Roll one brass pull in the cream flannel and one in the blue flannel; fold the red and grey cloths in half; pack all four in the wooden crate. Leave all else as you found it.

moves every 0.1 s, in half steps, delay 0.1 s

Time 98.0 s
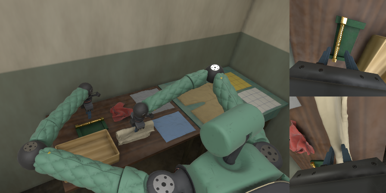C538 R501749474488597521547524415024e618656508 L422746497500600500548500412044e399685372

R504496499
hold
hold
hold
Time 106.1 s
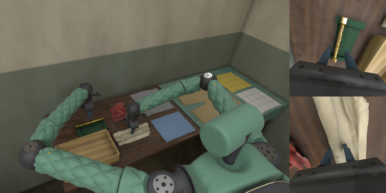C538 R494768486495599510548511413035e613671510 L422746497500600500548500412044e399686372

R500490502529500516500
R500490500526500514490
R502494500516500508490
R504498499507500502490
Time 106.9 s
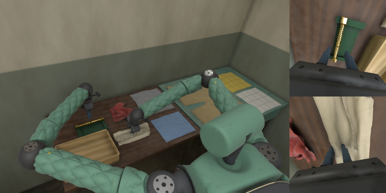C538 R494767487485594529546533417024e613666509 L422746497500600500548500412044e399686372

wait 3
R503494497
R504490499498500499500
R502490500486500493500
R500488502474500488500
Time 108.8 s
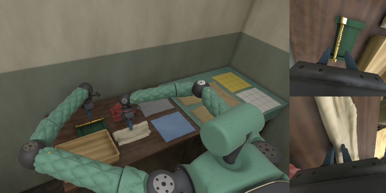C538 R493766488523588459543453423024e605685508 L422746497500600500548500412044e399685372

R502498501481500490500e466530488
hold
hold
hold
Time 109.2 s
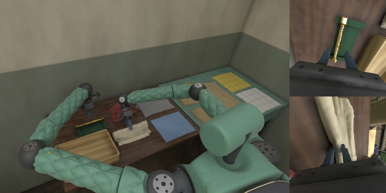C538 R493766488528582449539442429024e601690507 L422746497500600500548500412044e399685372

R503496497500500500510
R503494497500500498505
hold
hold
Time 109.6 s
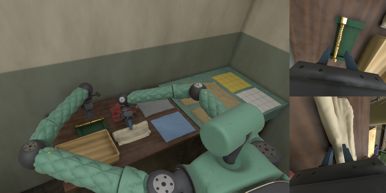C538 R493765488528581449539442429034e601690507 L422746497500600500548500412044e399685372

hold
hold
hold
hold
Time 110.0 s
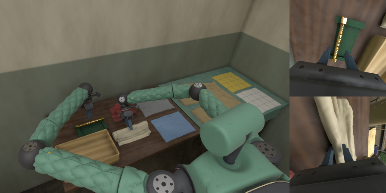C538 R493765488528581449539442429029e601690507 L422746497500600500548500412044e399685372

R499498504510500506500
R495498512519500512507
R495496514527500516500
R495494512529500516513
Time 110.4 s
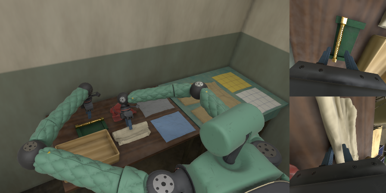C538 R492766490524587456542450424032e602688507 L422746497500600500548500412044e399685372

R495494512531500517500
R495492512531500517500
R498496507519500512500
hold
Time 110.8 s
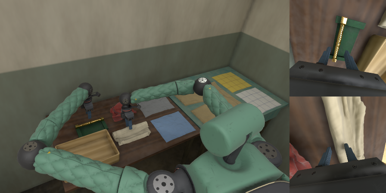C538 R491765492513596476546472416042e606681509 L422746497500600500548500412044e399685372

R502498500
hold
R504496499502500501500
R505498495510500506500
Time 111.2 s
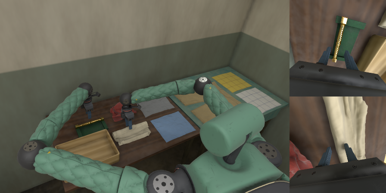C538 R490765493513596477546473415042e607680509 L421746497500600500548500412044e399685372

R506498492519500510500
R506498490524500513500
R504496493526500514500e504476499
R505496495526500514500
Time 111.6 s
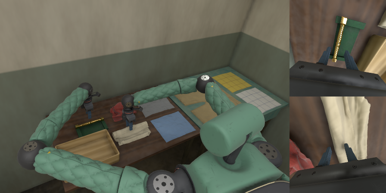C538 R491765491505600492548491413042e610674509 L422746497500600500548500412044e399685372

R503496497524500515500
R502498500524500513500
R504500499524500513497
R502498500524500515500
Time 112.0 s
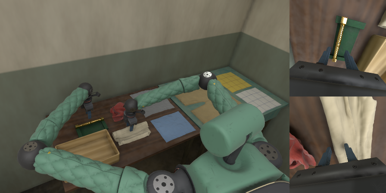C538 R491766491496600507548508413042e611670509 L422746497500600500548500412044e399685372

R502498500524500515496
R500502500524500513500
R500502502524500513491e486490495
R502502501516500508500
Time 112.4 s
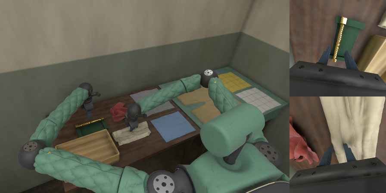C538 R491766491487596524546527416030e612665509 L422746497500600500548500412044e399685372

R502500500507500504490
R503502497500500500487
R503502497
hold
hold
